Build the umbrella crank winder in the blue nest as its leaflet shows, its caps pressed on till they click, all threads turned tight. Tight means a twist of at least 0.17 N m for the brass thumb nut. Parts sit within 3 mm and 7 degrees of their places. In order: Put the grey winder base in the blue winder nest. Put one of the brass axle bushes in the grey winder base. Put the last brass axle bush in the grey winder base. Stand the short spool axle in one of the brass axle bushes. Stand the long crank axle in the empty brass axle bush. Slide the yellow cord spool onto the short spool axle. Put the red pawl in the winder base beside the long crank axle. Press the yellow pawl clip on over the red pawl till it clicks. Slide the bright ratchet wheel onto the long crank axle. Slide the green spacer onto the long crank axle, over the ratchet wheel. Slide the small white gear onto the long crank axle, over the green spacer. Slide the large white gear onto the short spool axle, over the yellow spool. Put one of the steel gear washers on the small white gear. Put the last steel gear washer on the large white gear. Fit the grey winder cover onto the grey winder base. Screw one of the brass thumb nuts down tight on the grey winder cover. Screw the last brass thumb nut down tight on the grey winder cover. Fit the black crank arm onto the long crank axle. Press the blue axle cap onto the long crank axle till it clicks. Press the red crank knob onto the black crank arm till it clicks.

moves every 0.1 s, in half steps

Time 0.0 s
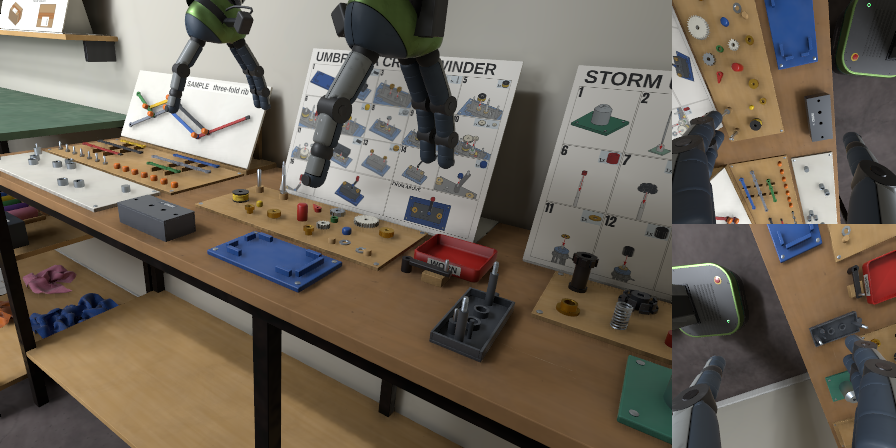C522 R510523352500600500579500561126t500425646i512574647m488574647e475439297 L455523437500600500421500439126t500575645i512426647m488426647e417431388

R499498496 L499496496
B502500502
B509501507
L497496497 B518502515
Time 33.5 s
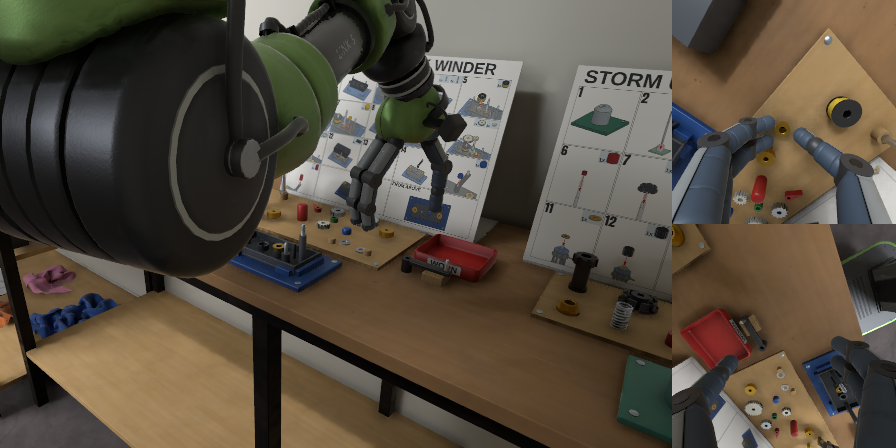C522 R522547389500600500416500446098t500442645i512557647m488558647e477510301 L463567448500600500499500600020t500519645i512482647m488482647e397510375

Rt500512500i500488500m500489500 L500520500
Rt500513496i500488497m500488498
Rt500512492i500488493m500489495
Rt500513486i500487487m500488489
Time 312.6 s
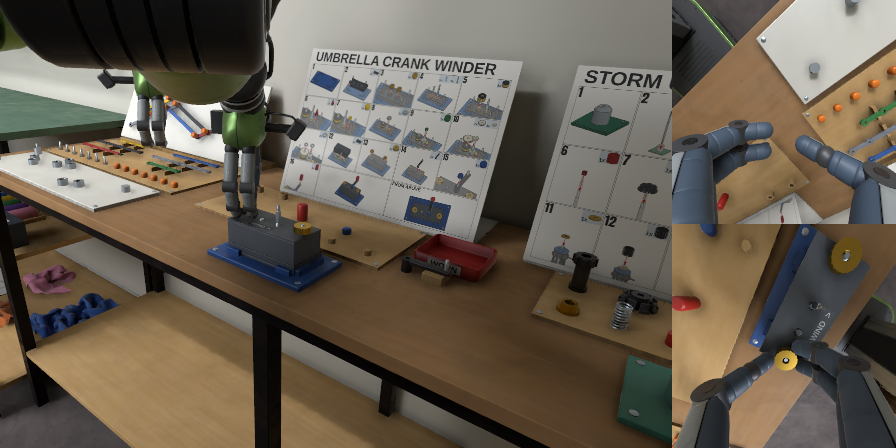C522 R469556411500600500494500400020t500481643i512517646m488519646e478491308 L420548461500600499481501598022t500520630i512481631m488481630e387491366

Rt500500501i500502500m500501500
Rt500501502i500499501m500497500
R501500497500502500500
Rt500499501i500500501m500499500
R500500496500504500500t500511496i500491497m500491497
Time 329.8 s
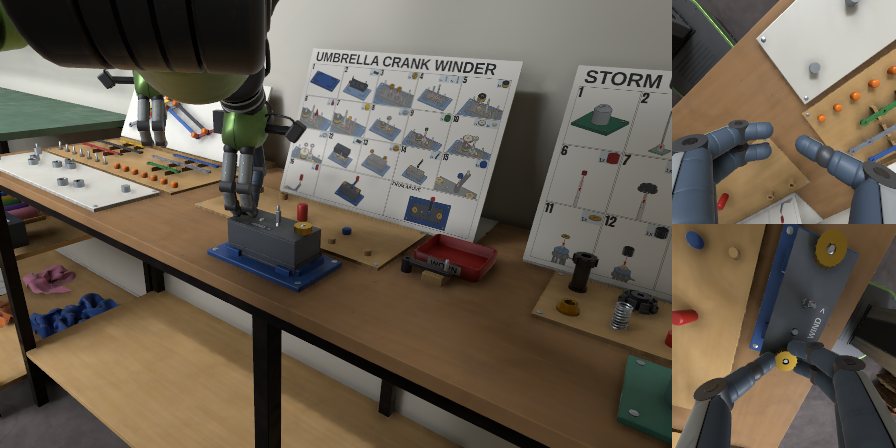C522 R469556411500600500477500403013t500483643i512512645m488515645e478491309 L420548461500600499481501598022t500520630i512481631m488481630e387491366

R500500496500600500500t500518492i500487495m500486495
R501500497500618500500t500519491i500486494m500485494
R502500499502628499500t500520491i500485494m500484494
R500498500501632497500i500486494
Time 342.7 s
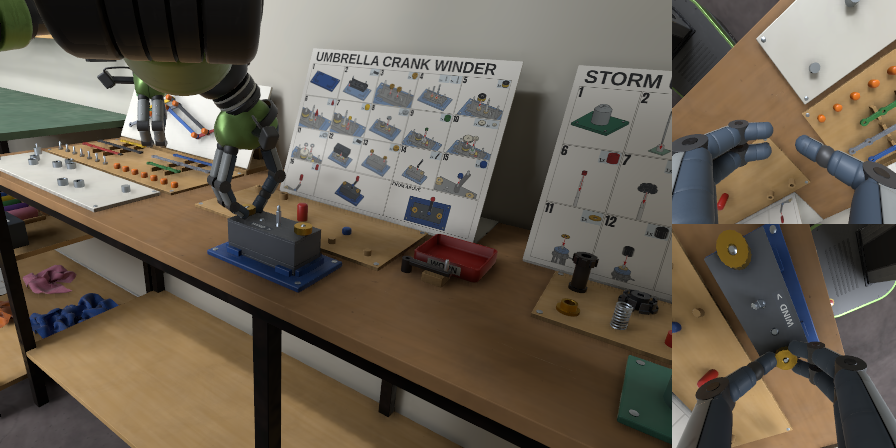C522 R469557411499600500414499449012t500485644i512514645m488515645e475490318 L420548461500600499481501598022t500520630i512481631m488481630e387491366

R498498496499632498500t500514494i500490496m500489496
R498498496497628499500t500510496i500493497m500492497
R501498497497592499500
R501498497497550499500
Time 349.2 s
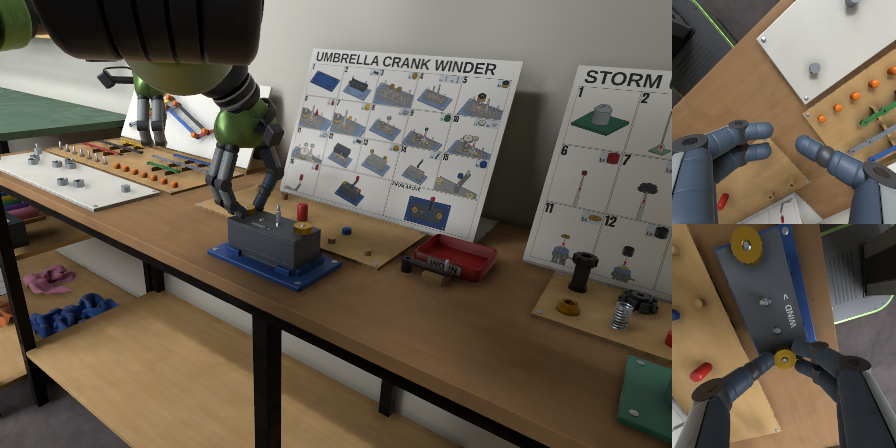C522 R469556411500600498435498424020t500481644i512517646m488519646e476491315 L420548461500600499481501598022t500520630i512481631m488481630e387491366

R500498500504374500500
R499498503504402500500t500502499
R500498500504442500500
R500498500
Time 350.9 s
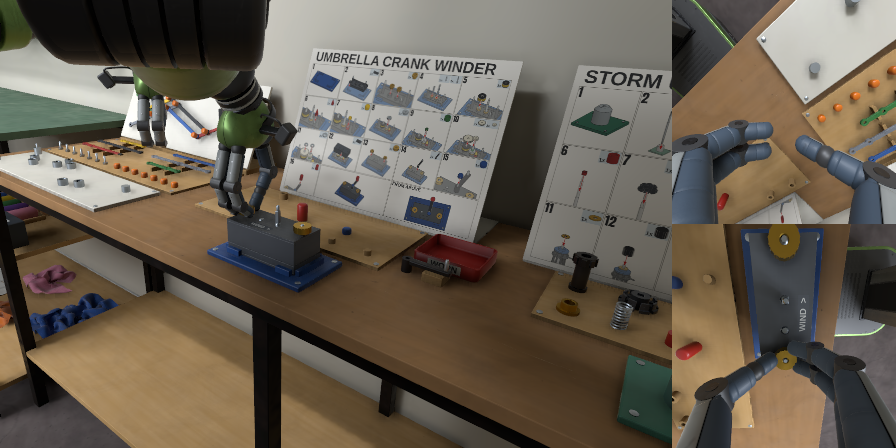C522 R469556411499600499441499420012t500485643i512512645m488516646e477491312 L420548461500600499481501598022t500520630i512481631m488481630e387491366

R500500500502630499500t500519491i500487494m500483493
R500498500501632497500t500518492i500487495
R500498500499634498500
R500498500499634498500i500487495
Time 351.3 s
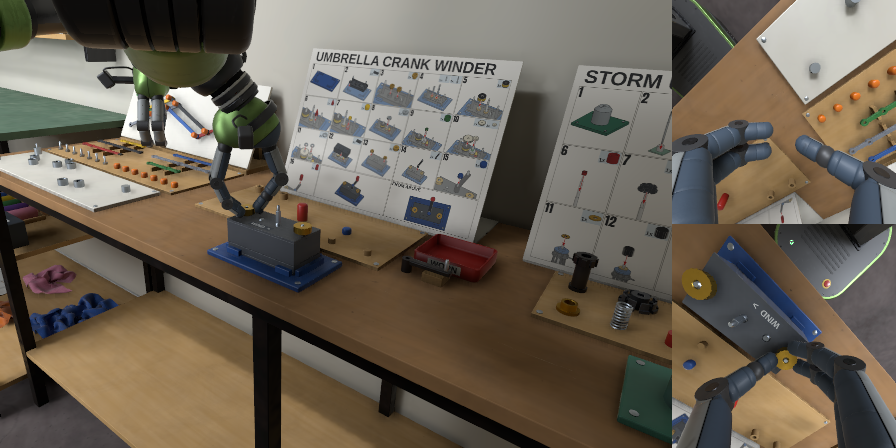C522 R469556411499600500401499486012t500485643i512513645m488516646e474489323 L420548461500600499481501598022t500520630i512481631m488481630e387491366

R500498500499612498500t500517493m500484494
R502498499499570498500i500488495
R502498499499532498500
hold
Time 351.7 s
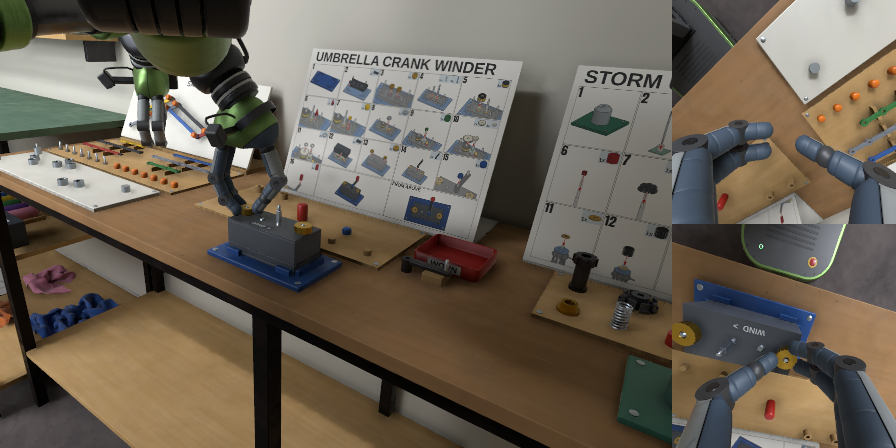C522 R469556411500600501403500526012t500485643i512513645m488516646e472487332 L420548461500600499481501598022t500520630i512481631m488481630e387491366

Rt500516493
Rt500515494m500485494
Rt500508497i500493498m500491497
R499500498500498500500t500501500i500499500m500499500
Rt500499500i500501500m500501500
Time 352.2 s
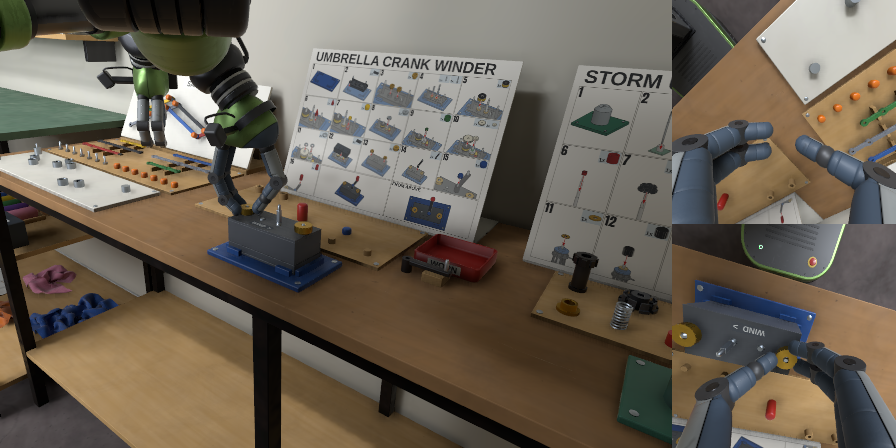C522 R469556411500600500404500526014t500484644i512513646m488517646e472487332 L420548461500600499481501598022t500520630i512481631m488481630e387491366

R499500498500496500500t500498500i500502500m500502500
R502500499500474500500
R500500500500430500500
R500500500500388500500
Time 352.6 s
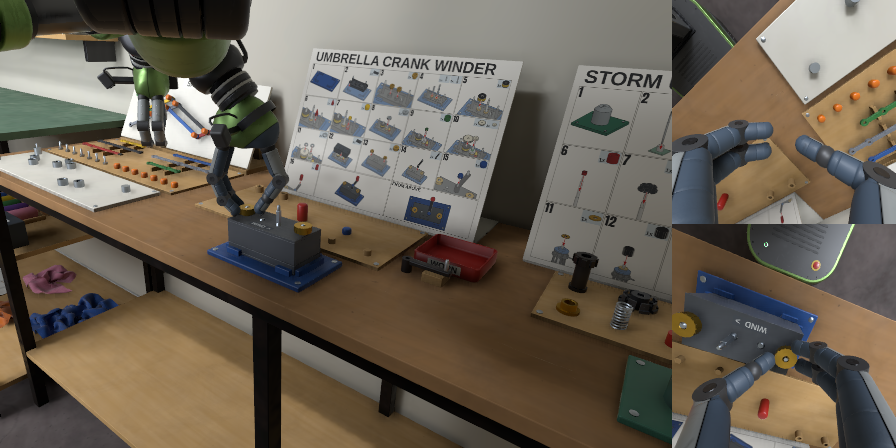C522 R469556411500600500401500510019t500482644i512516646m488518646e472488330 L420548461500600499481501598022t500520630i512481631m488481630e387491366

R499498498500364500500i500499499
R501498497500356500500t500501499
R501498497502354499500
R500498500503360501500t500502499
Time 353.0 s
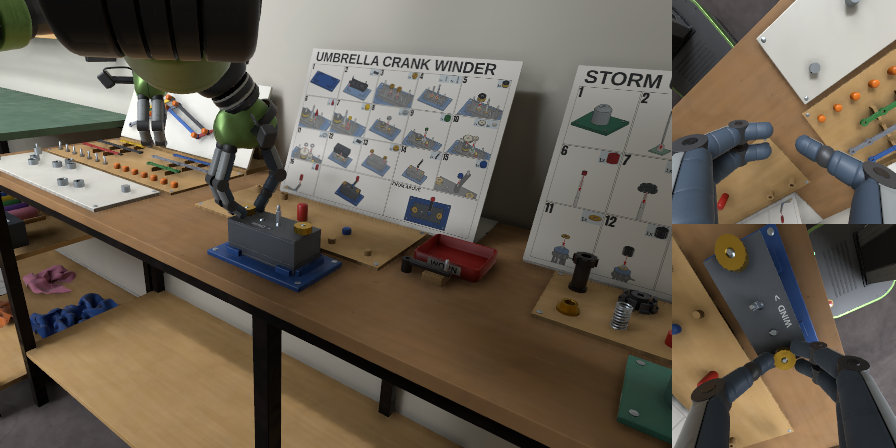C522 R469556411500600498426499433019t500481643i512515645m488519646e476490316 L420548461500600499481501598022t500520630i512481631m488481630e387491366

R500498500504368500500
R500498500504382500500
R500496500504418500500
Rt500502500
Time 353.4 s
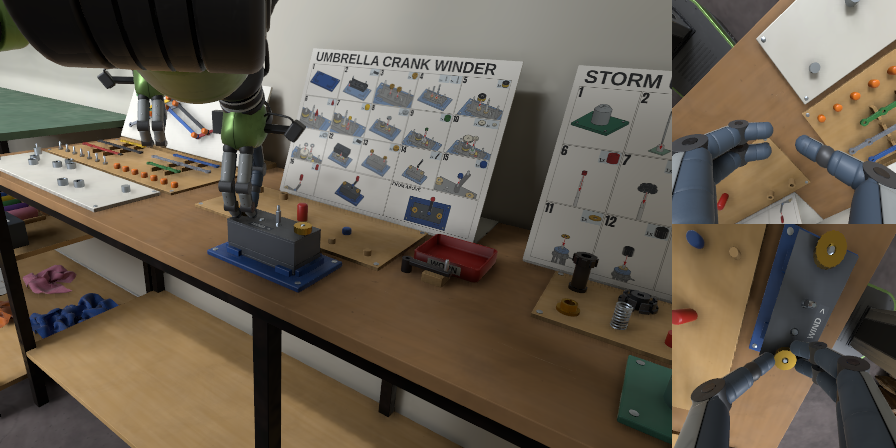C522 R469556411501600499487499401018t500482643i512515645m488518646e478491309 L420548461500600499481501598022t500520630i512481631m488481630e387491366

R500498500503484501500
R499500498501496502500
Ri500499500
hold
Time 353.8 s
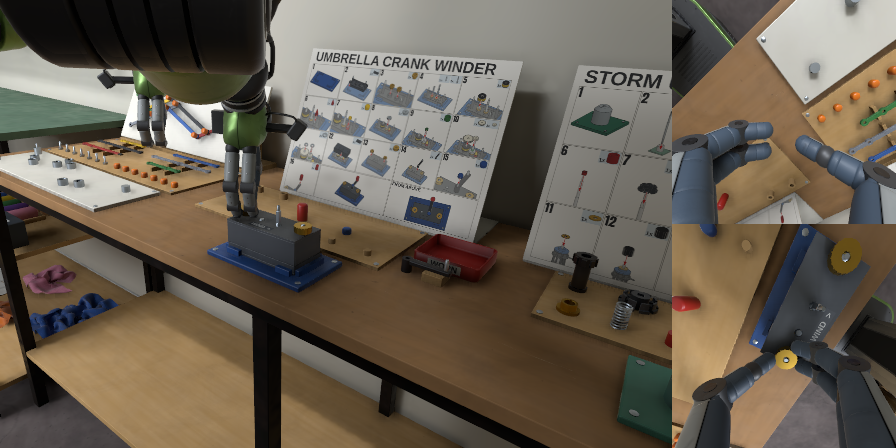C522 R469556411500600500494500400018t500482643i512516645m488518646e478491308 L420548461500600499481501598022t500520630i512481631m488481630e387491366

hold
R499498498t500502499
Rt500500501i500500501m500499500
R499500498500502500500t500510497i500492498m500490497
Rt500521491i500483493m500482493
R498500496500504500500t500525487i500480491m500479491
R498498496500512500500t500520490i500485493m500483493
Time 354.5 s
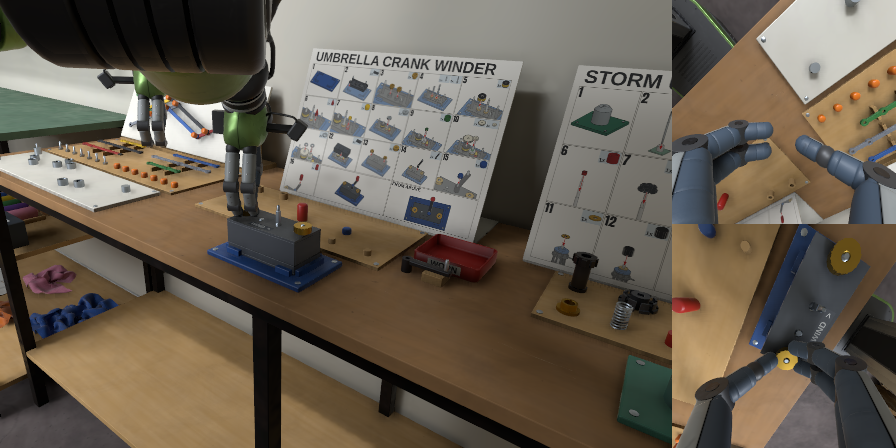C522 R469556411500600500493500400012t500485643i512512644m488517646e478491308 L420548461500600499481501598022t500520630i512481631m488481630e387491366

R498498496500528500500t500521490i500485494m500479492
R499500498500554500500t500519491i500487495m500480492
R499500498500584500500i500488496
R499500498500610500500t500517492i500490496m500480492
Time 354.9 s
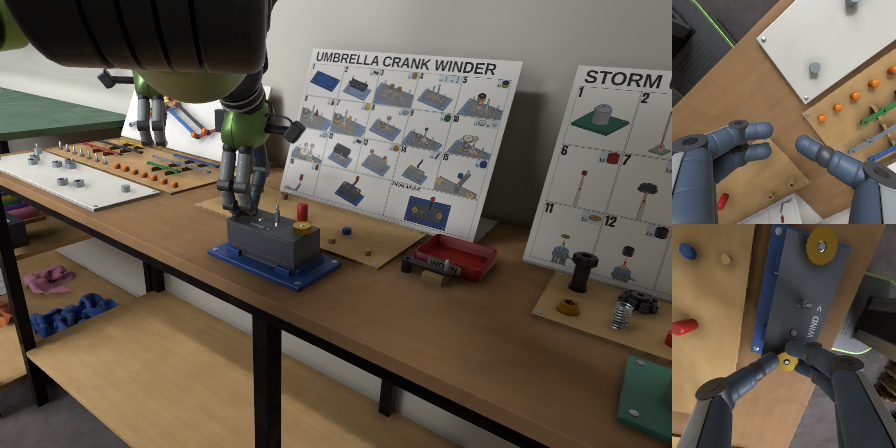C522 R470556411499600499466499406010t500486642i512510644m488517646e478491310 L420548461500600499481501598022t500520630i512481631m488481630e387491366

R497500499502624499500
R498500501501632497500t500515494i500492497m500482493
R498498501501634497500
R498498501501634497500t500515494i500493497m500483493
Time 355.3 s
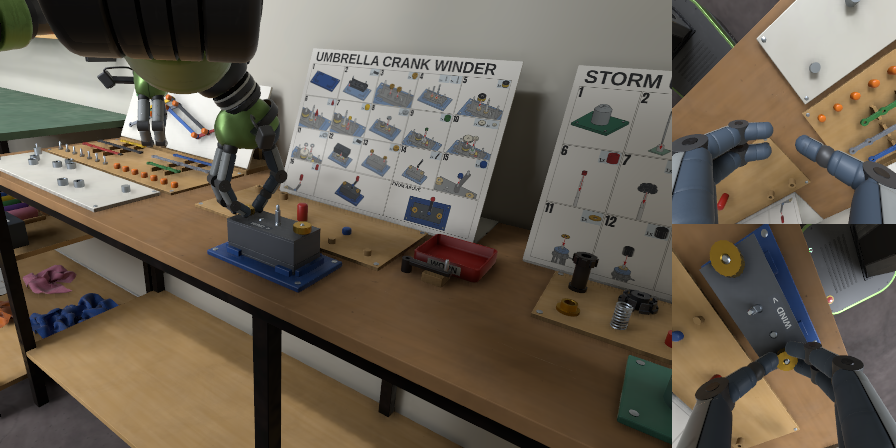C522 R470556410499600500411499455011t500485643i512510644m488517646e475490320 L420548461500600499481501598022t500520630i512481631m488481630e387491366

R498498501499632498500t500514494i500494497m500484494
R498498501499616498500
R501498502499576498500t500513495i500495498
Ri500496499
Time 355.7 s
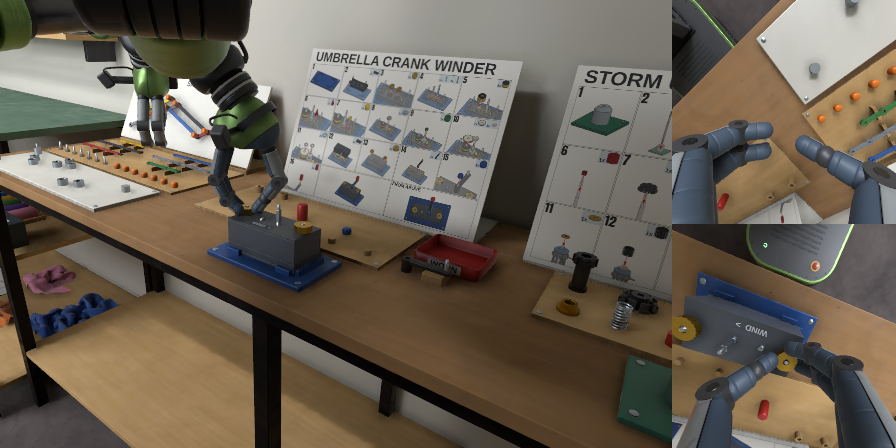C522 R469556410500600500402500521011t500485643i512509644m488517646e472487331 L420548461500600499481501598022t500520630i512481631m488481630e387491366

hold
hold
Ri500498499m500484494
Rt500508497i500499500m500490497
Rt500501500i500499500m500498500
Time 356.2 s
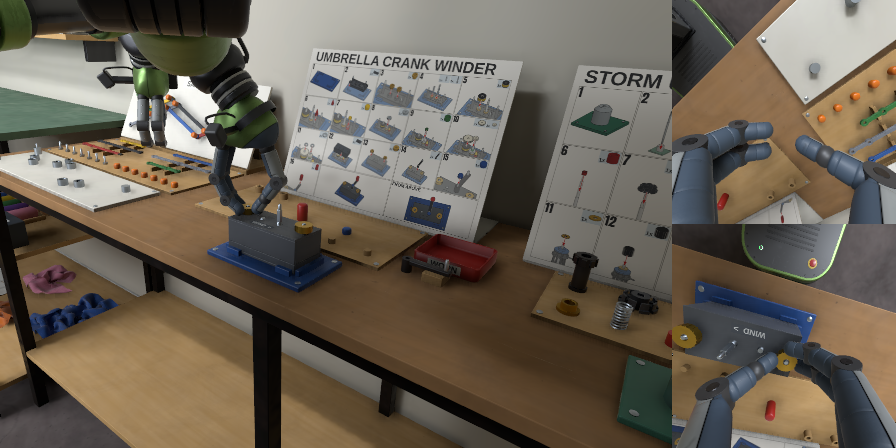C522 R469556410500600500403500525011t500485643i512509644m488517646e472487332 L420548461500600499481501598022t500520630i512481631m488481630e387491366

R500500500500500500500t500499500i500501500m500501500
R500500500500498500500t500498500i500503500m500502500
R501500502500480500500t500498500
R499500503500436500500
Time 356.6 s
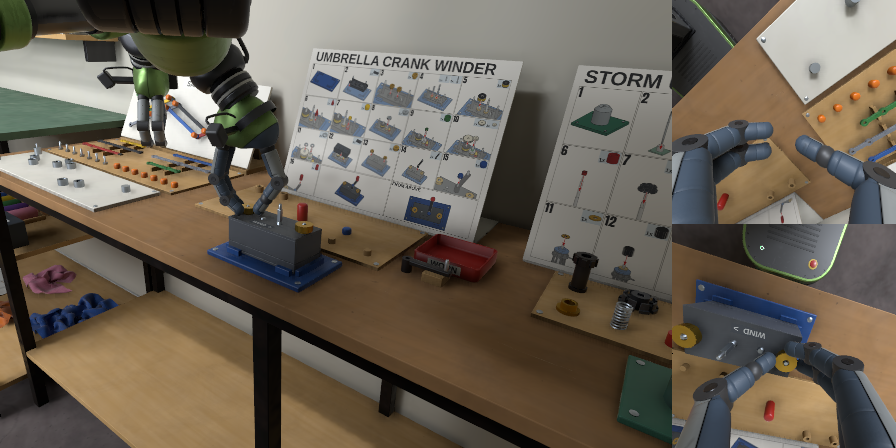C522 R469556410500600500403500522015t500482644i512510644m488520646e472487331 L420548461500600499481501598022t500520630i512481631m488481630e387491366

R499500503502392499500
R500498500502366499500
R500498500502356499500t500501499
R500498500502354499500t500502499
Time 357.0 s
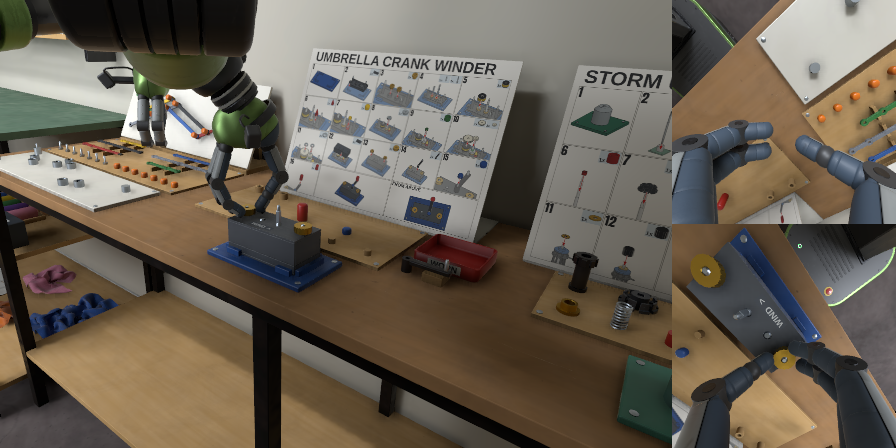C522 R469556411499600499412499453019t500481644i512513645m488520646e475490320 L420548461500600499481501598022t500520630i512481631m488481630e387491366

R500498500503358501500
R500498500503368501500
R500498500504380500500t500503499
R500498500504414500500i500497499
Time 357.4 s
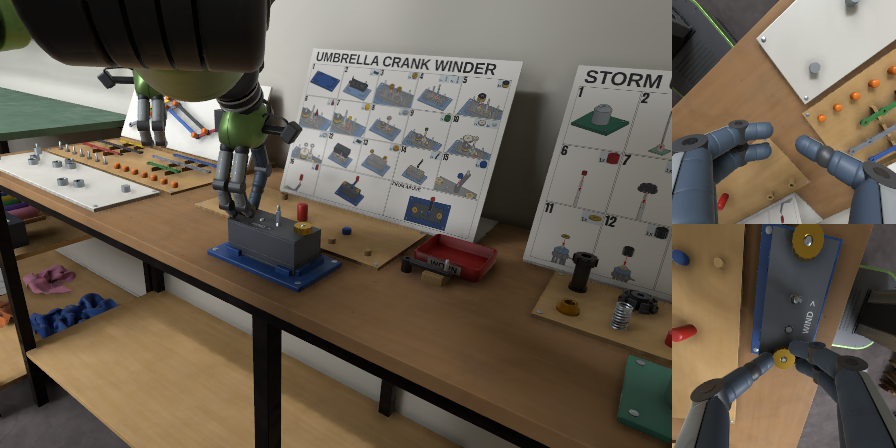C522 R469556411500600498474498403019t500481643i512514645m488520646e478491310 L420548461500600499481501598022t500520630i512481631m488481630e387491366

R502498499504454500500t500503499
hold
R502498499i500495498
Rt500503499
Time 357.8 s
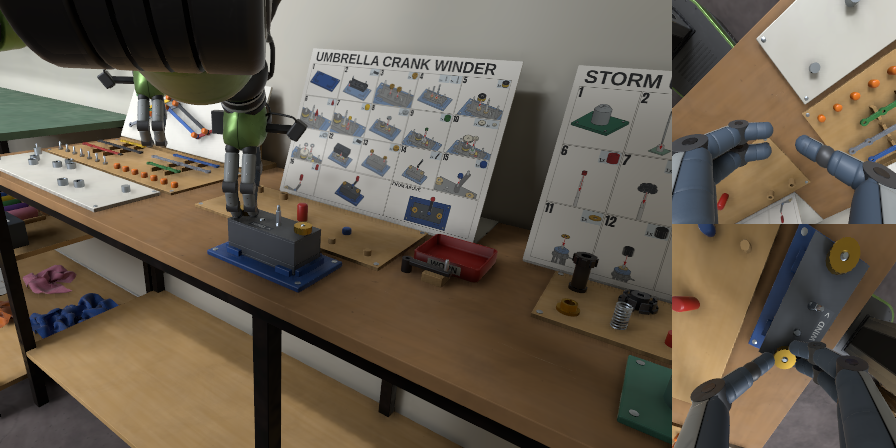C522 R469556411500600500494500400019t500481643i512514645m488520646e478491308 L420548461500600499481501598022t500520630i512481631m488481630e387491366

Rt500497502i500502501m500498500
R499498498t500496502i500503501m500496500
Rt500496502i500503502
R499500498500502500500t500497501i500502501m500496500
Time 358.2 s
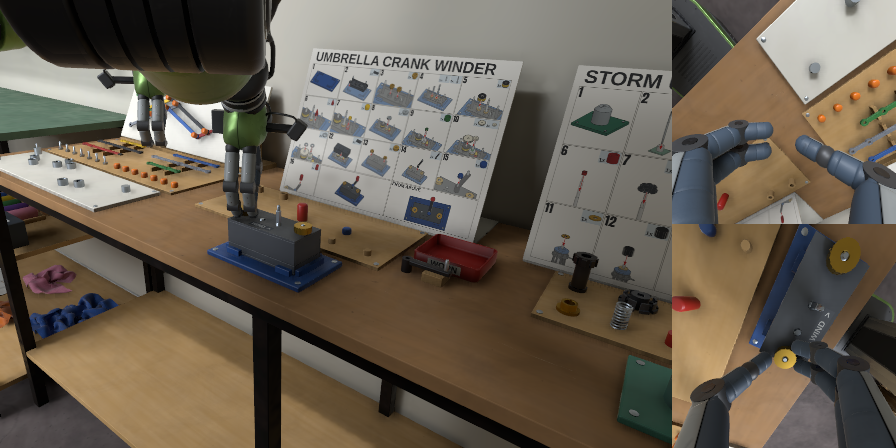C522 R469556411500600500494500400022t500478645i512517646m488517646e478491308 L420548461500600499481501598022t500520630i512481631m488481630e387491366

R499500498t500508497i500495498m500495498
R499500498500504500500t500520492i500485494m500487494
R499498498500504500500t500529485i500478490m500479490
R499498498500518500500t500521490i500484493m500483492
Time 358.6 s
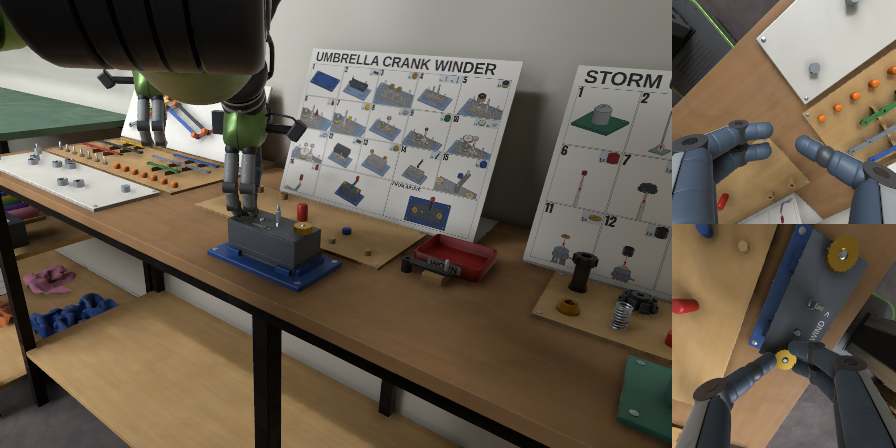C522 R469556411500600500491500400013t500484643i512513645m488515645e478491308 L420548461500600499481501598022t500520630i512481631m488481630e387491366

R499498498500536500500t500517493i500486495m500484494
R499498498500564500500
R501498497500590500500t500515494i500488495m500485494
R501498497500608500500t500518492i500486494m500483493
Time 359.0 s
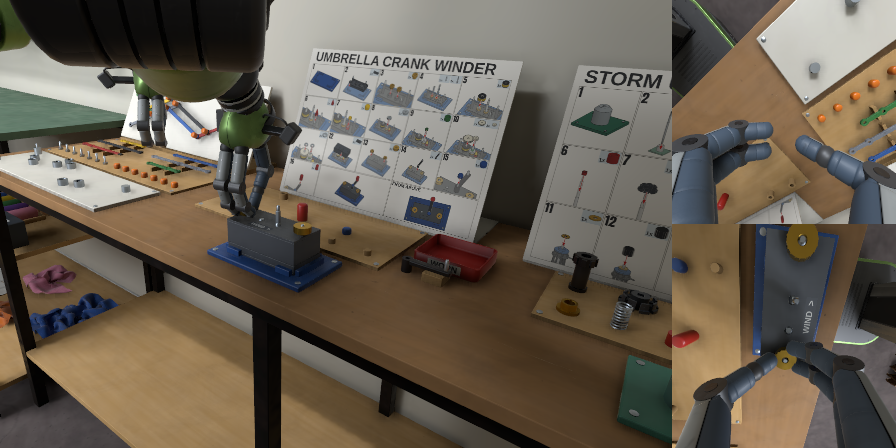C522 R469556411499600499453499412011t500484643i512511645m488515645e478491311 L420548461500600499481501598022t500520630i512481631m488481630e387491366

R500498500501616497500t500521491i500485494m500481492
R500498500501618497500t500523489i500484493m500478490
R500498500501616497500i500485493
R500498500499588498500
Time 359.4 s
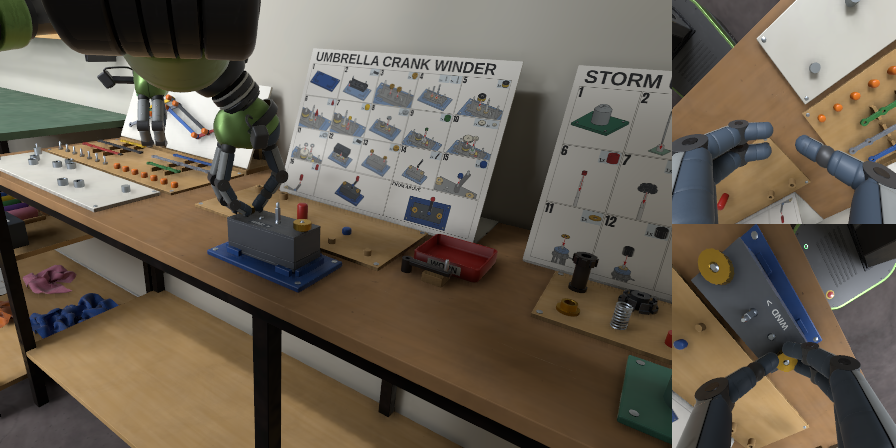C522 R470556411500600501408500462008t500486642i512506643m488517646e475490319 L420548461500600499481501598022t500520630i512481631m488481630e387491366

Ri500490495m500475488
R498500501t500520490i500493496m500472486
R498500501500506500500t500519491i500497499m500471486
R498502501
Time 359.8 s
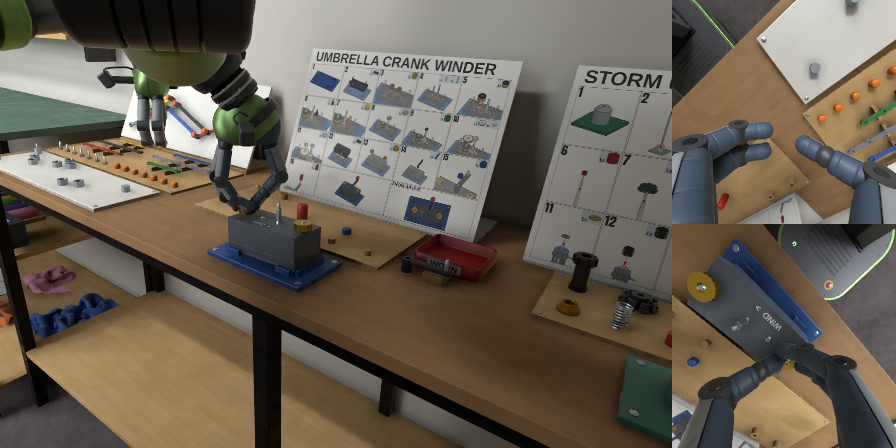C522 R470555410501600500403501475002t500491640i512501641m488518646e474489323 L420548461500600499481501598022t500520630i512481631m488481630e387491366

Rt500517492i500492497m500475490
hold
Rt500516493i500493497m500476490
R497504503501498502500t500512495i500498499m500480492
R497506503499496503500t500500501i500509503m500492497
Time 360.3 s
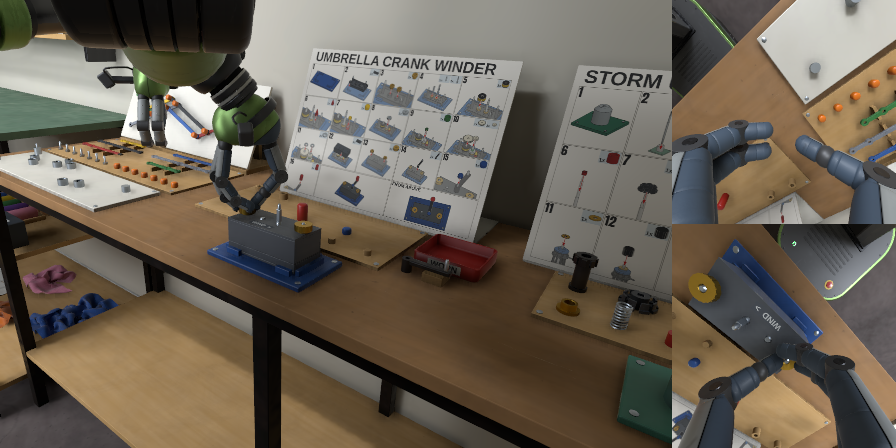C522 R470555410501600500403501475001t500491641i512501641m488518647e474489323 L420547461500600499481500598022t500520630i512481631m488481630e387491366

Rt500490504i500518505m500501499
R497506503501492502500t500487505i500520505m500503499
R497506503501462502500t500484506i500523506
R496506502501422502500t500487504i500523506
